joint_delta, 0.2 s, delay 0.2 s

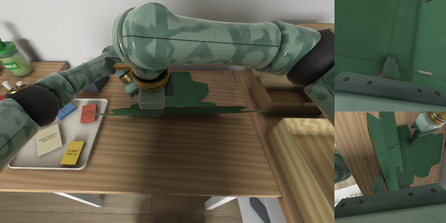R joints 101 8 -81 107 122 -125 50, 431 31 188, 25 1 -97, 97 1 25, 30. L joints 81 14 -78 41 136 -94 -36, 603 74 19, -21 -54 -82, -97 -2 25, 0. Torso joints 263. Base. Head 0 52. Camera 172 0 491, 62 0 -78, 0 -100 0

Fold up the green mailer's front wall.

R501496521420548494434472 L493494495491497498497500 B500500500 E499500
